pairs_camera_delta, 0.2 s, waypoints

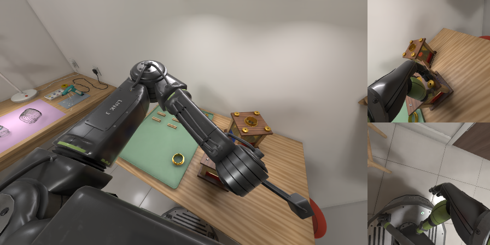R 268 847 554, -37 13 92, 52 85 9, 96, tips 15 -12 123, 21 106 124, 4 106 125, -13 107 122, -28 104 102. L 176 159 403, 1 68 74, -63 57 -52, 24, tips 15 -27 124, 24 -65 126, 7 -66 125, -10 -40 66, -21 -39 59. Base. Head 19 48. Camera 1423, 0 -67 -74

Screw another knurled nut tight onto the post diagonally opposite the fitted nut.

R: position x=+0 y=+0 z=+0 rotation rx=+0.0 ry=+0.1 rz=-0.1 index index_x=+0 index_y=+0 index_z=+0 ring ring_x=+0 ring_y=+0 ring_z=+0 | L: position x=-1 y=+0 z=+1 rotation rx=+0.0 ry=-3.1 rz=-2.6 grip=-4 thumb thumb_x=+0 thumb_y=-2 thumb_z=+0 index index_x=+0 index_y=+3 index_z=+0 middle middle_x=+0 middle_y=+1 middle_z=+0 ring ring_x=+0 ring_y=+0 ring_z=+0 little little_x=+0 little_y=+0 little_z=-1 | base forward=+0 left=+0 turn_left=+0.0
